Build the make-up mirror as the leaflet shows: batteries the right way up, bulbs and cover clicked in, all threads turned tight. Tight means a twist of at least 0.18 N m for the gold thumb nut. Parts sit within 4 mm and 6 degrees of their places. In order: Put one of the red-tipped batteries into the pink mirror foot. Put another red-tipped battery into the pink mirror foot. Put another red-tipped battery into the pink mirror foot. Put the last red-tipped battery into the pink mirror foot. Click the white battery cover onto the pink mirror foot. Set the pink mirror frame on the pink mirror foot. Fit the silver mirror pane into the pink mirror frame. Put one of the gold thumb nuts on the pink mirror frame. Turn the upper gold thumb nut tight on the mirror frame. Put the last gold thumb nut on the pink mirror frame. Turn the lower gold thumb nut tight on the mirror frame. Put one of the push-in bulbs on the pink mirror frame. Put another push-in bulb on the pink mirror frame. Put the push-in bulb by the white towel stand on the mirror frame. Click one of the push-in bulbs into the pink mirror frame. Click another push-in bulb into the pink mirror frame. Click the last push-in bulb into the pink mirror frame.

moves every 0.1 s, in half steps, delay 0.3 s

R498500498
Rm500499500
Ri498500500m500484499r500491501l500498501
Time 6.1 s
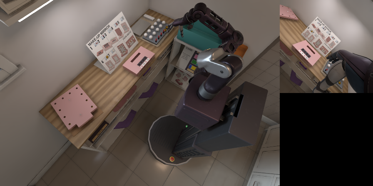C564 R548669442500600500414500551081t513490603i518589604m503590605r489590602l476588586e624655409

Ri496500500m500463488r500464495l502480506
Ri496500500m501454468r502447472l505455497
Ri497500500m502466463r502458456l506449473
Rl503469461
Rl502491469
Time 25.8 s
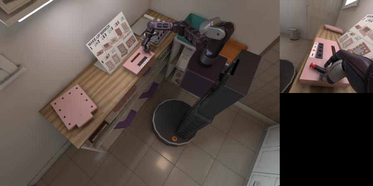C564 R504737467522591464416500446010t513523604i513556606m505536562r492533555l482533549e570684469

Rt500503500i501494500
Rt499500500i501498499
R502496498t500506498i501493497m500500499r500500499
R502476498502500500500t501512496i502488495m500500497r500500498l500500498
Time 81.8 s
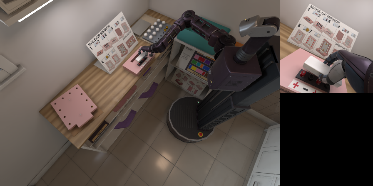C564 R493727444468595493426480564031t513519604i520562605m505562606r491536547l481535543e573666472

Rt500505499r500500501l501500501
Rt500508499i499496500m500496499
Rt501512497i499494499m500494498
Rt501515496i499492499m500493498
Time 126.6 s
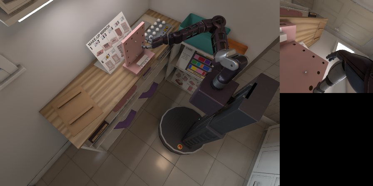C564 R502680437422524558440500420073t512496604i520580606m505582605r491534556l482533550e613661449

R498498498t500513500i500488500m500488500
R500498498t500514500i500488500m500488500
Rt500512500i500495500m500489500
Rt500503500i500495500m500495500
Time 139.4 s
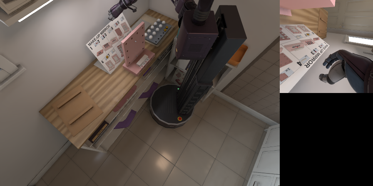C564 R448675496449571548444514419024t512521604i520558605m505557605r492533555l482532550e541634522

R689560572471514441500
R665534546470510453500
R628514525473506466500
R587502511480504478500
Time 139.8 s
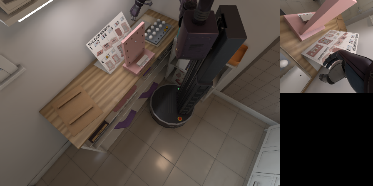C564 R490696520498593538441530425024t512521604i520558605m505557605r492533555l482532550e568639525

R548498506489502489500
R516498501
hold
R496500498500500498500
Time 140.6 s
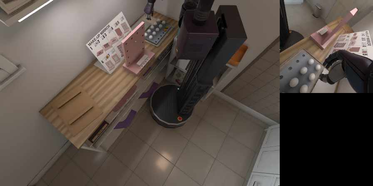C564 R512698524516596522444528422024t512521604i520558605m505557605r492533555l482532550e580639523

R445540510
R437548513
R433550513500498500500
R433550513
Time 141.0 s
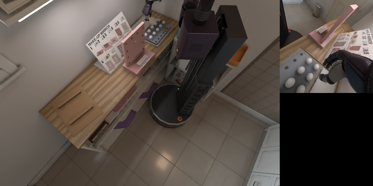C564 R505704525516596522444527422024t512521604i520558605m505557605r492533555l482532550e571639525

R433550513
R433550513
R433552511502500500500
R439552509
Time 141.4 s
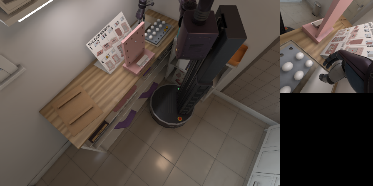C564 R491715528517596522445527421024t512521604i520558605m505557605r492533555l482532550e553641525

R451554506506498498500
R468552503508498497500
R484546499508500497500
R494534496508500497500e475512486
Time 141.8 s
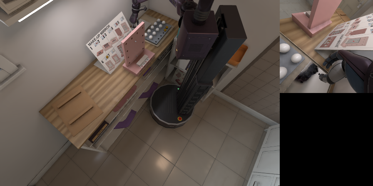C564 R478726531518596523446529421024t512521604i520558605m505557605r492533555l482532550e536647520

R498518496
hold
hold
hold
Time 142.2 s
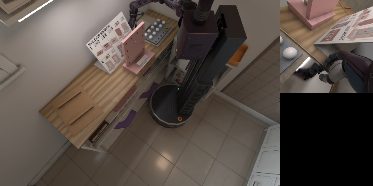C564 R476734531520594528447534423024t512521604i520558605m505557605r492533555l482532550e529651517

hold
R502516498506500497500
R502530498510500495500
R502532496508500495500
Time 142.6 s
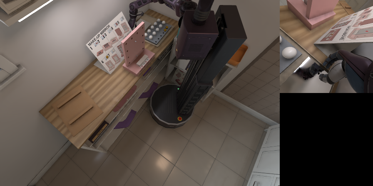C564 R476734531520594528447534423024t512521604i520558605m505557605r492533555l482532550e529651517

R502526496506500497500
R504518500508500495500
R505508506511500493500
R509500511513500491500
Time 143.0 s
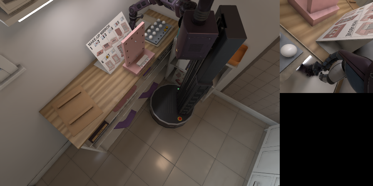C564 R476740531523591533448541425024t512521604i520558605m505557605r492533555l482532550e527654514

R511498511515500491500
R511498511515500491500
R511498509515500491500
R510502503511500493500
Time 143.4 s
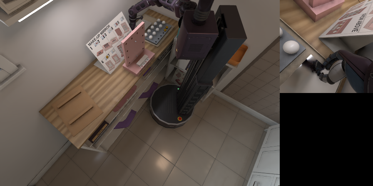C564 R478741534529586541451550429024t512521604i520558605m505558605r492533555l482532550e525654514

R510506495
R512510497502500498500
R514510501502500498500
R511504507508500495500
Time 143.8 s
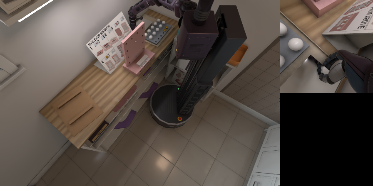C564 R480742535533582547453558433024t512521604i520558605m505557605r492533555l482532550e524653513

R511498509515500491500
R506490504515500489500
R502482498513500491500
R498476496508500495500
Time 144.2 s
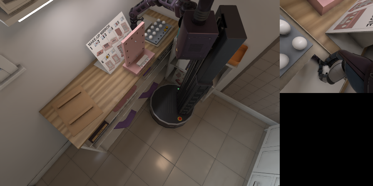C564 R482743537536578552456563436024t512521604i520558605m505557605r492533555l482532550e524654513

R500474496506500497500
R502472498504500496500
R502476498504500496500
R502486498
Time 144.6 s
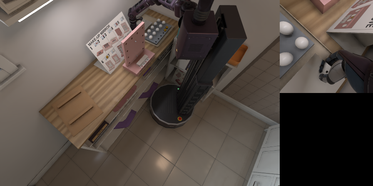C564 R482738537540572557459570441024t512521604i520558605m505557605r492533555l482532550e523651513

hold
hold
Rt500505500i500496500m500495500
hold
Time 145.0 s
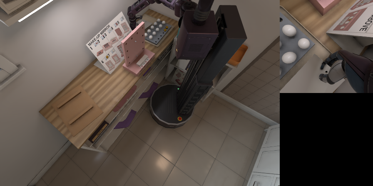C564 R483736537541570558460571442024t512521604i520558605m505558605r492533555l482532550e523649514

Rt500505500i500496500m500495500
Rt500504500i500496500m500495500
R500496498t500504500i500496500m500495500
Rt500504500i500496500m500494500
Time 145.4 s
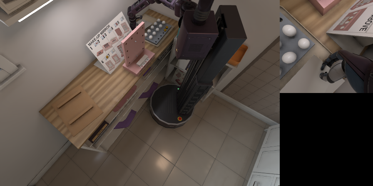C564 R482736537541570558460571442016t512526604i520554605m505553605r492533555l482532550e523649514

Rt500504500i500495500m500494500
Rt500504500i500495500m500499499
Rt500505500i500495500
Rt501508497i499496498m500494497
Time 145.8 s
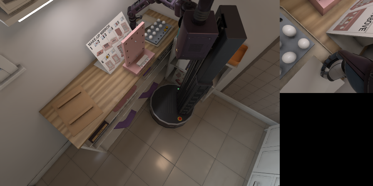C564 R482736537541570558460571442006t513530605i520549605m505548606r492533555l482532550e523649514

Rt503524488i497488494m499485493r500501498l500501498
Rt506536476i496481489m498479488r500500497l501500498
Rt507539472i496479489m498478486l501500498
Rt506537474r500500498l501500498
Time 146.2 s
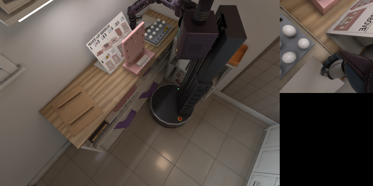C564 R482736537541570558460571442001t513533604i519547605m506547605r492534555l482533550e523649514

Rt506535475i496478488m498477485r500500498
Rr500500498l500500498
Rr500500498l500500498
hold
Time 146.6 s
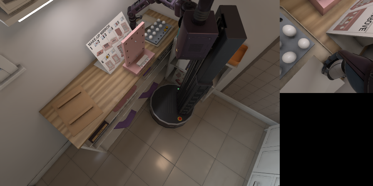C564 R482736537541570558460571442000t513536603i520547605m505547605r492534552l483533547e523649514

Rr500500498l500501498
hold
hold
R506480502r500501499l500501499
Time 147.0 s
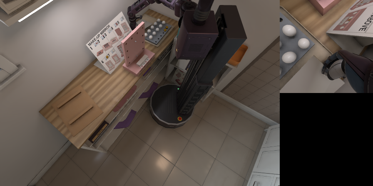C564 R482736537541570558460571442000t513536603i520547605m505547605r492533550l482533545e523649514

R511462507500500502500
R515448515
R518442522502500498500
R522442526506500497500r500501499
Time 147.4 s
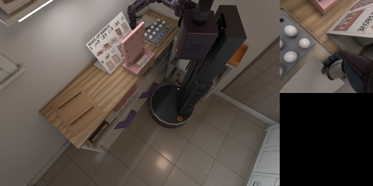C564 R483732538540570558460571442000t513535603i520547605m505546605r492534548l482534543e526646515

R524446526506502495500
R526444530504502496500t507537474i496481489m498480487
R523438532
R516430521
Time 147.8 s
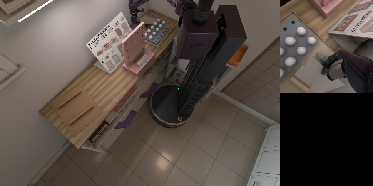C564 R487720544541568560461573444000t512533603i519544604m505544604r492535547l482535543e532641519

R509424509500504502500t506539473i497484491m498482489r499501500
R506430504497512508500
R504444504493520515500
R505458506490526519500
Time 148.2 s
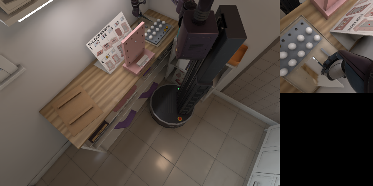C564 R491706549542568560460573445000t513532604i519544604m505544604r492535547l482535543e540637522

R507468507490528521500
R505470506490528521500
R505470506490528521500
R505470506490528521500
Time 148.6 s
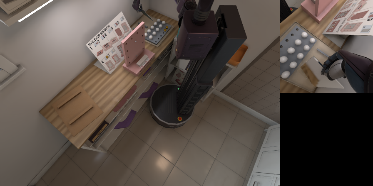C564 R492697550541578548441562449000t513533604i518544604m505543604r491536547l482535543e548636524

R505470506490528521500
R506470504490528521500
R508472505490528521500
R507472507490528521500
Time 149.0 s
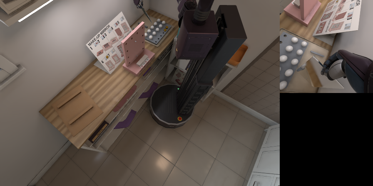C564 R493691552536587533422548459000t513533604i518544604m505543604r491536547l482535543e555636525

R507470507490526523500
R507470507490526523500
R508472505490528521500t505539472m498483490
R506472504490528521500
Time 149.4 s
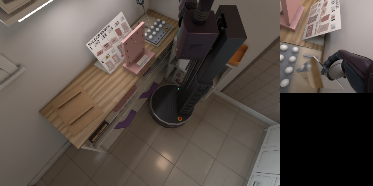C564 R494686553526595519409531473000t513533604i518544604m505543604r491536547l482535543e563638525

R506472504490526521500e528518496
R507472507490528521500
R507474507490528521500
R508478505491522517500
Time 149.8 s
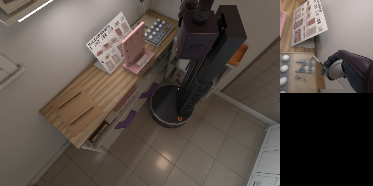C564 R495680554513599508401514491000t513533604i518544604m506543604r491536547l482535543e570640525

R504482500493516513500
R502488498497510508500
hold
hold
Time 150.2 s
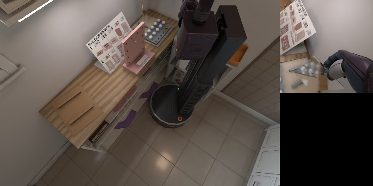C564 R496676555501600500400501507000t513533604i518544604m506543604r491536547l482535543e575643524

hold
hold
R509488491
R520476482
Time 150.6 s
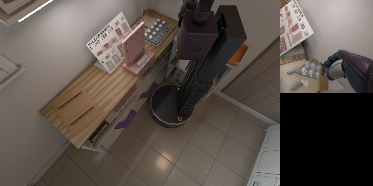C564 R496675555500600500400500509000t513533604i518545604m506543604r491536547l482535543e576644524

R530466474
R539460469
R539460469e533502491
R532464473e529490492
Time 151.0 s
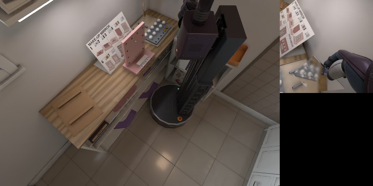C564 R499671553500600500400500509000t513533604i518545604m506543604r491536547l482535543e580645523

R524472478e523490494
R517480483e516492495
Re506496498
hold
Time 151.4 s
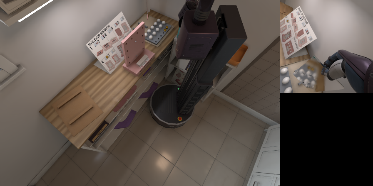C564 R507664547499600500400499509000t513533604i518545604m506543604r491536547l482535543e586644521

R498498498
hold
hold
hold
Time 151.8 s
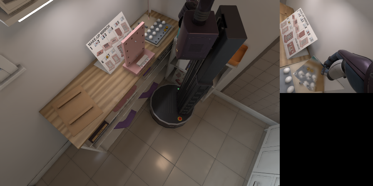C564 R508663546500600500400500509000t513533604i518545604m506543604r491536547l482535543e587644521

hold
R498498496
Rt504539472i498484492m498484490
R498498498
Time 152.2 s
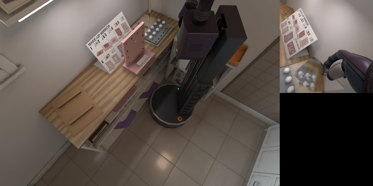C564 R508663546500600500400500509000t513533604i518545604m506543604r491536547l482535543e587644521

hold
hold
B500502498
B499507493
